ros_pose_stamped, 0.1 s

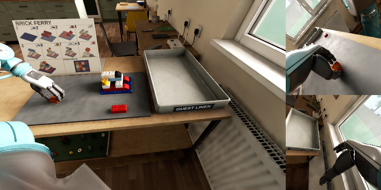R 465 -114 350, 0 0 -100, 100 0 0, 96, tips 15 -12 123, 21 106 124, 4 106 125. L 267 593 34, 0 0 -100, -48 88 0, 38, tips 15 -20 124, 21 -73 125, 4 -73 125. Base. Camera 196 46 426, 58 40 -71, 56 -83 0
right_pose: {position: {x: 0.4653, y: -0.1144, z: 0.3496}, orientation: {x: -0.707, y: -0.707, z: 0.000, w: 0.000}}
right_gripper: {position: 0.0960}
right_thumb: {thumb_x: 0.0150, thumb_y: -0.0120, thumb_z: 0.1231}
right_index: {index_x: 0.0212, index_y: 0.1056, index_z: 0.1243}
right_middle: {middle_x: 0.0040, middle_y: 0.1063, middle_z: 0.1253}
left_pose: {position: {x: 0.2675, y: 0.5929, z: 0.0344}, orientation: {x: 0.247, y: -0.969, z: -0.001, w: 0.001}}
left_gripper: {position: 0.0379}
left_thumb: {thumb_x: 0.0154, thumb_y: -0.0201, thumb_z: 0.1243}
left_index: {index_x: 0.0210, index_y: -0.0732, index_z: 0.1251}
left_middle: {middle_x: 0.0039, middle_y: -0.0728, middle_z: 0.1253}
base: {forward: 0.0000, left: 0.0000, turn_left: 0.000}

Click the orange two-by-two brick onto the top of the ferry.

right_pose: {position: {x: 0.4653, y: -0.1145, z: 0.3495}, orientation: {x: -0.707, y: -0.707, z: 0.000, w: 0.000}}
left_pose: {position: {x: 0.2676, y: 0.5930, z: 0.0326}, orientation: {x: 0.247, y: -0.969, z: -0.001, w: 0.000}}
left_gripper: {position: 0.0304}
left_thumb: {thumb_x: 0.0154, thumb_y: -0.0241, thumb_z: 0.1243}
left_index: {index_x: 0.0210, index_y: -0.0692, index_z: 0.1251}
left_middle: {middle_x: 0.0039, middle_y: -0.0679, middle_z: 0.1253}
base: {forward: 0.0000, left: -0.0002, turn_left: 0.000}
